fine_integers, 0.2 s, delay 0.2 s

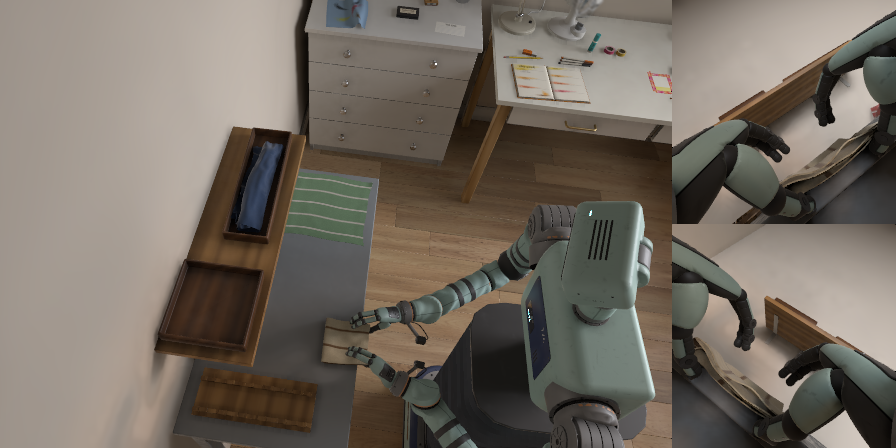R 462 -73 820, 79 33 -52, 52 8 85, 52, tips 13 7 105, 18 72 105, 3 72 105. L 465 8 820, 77 -36 -52, -52 10 -85, 52, tips 13 -7 105, 18 -71 105, 3 -71 105. Base. Camera 517 456 2111, 3 -55 -83, -99 -11 4
46229,-7316,81965,14380,18966,11616,5247,1279,664,10471,1769,7163,10513,318,7180,10547,46546,788,82034,-14108,19314,-11804,5174,1302,-686,10499,1824,-7113,10529,310,-7127,10509,0,0,0

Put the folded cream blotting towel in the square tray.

46352,-7327,83019,14390,18957,11619,5248,1267,676,10457,1789,7205,10538,313,7199,10549,46619,785,83090,-14108,19314,-11817,5156,1312,-732,10467,1819,-7069,10552,305,-7132,10504,-21,2,0
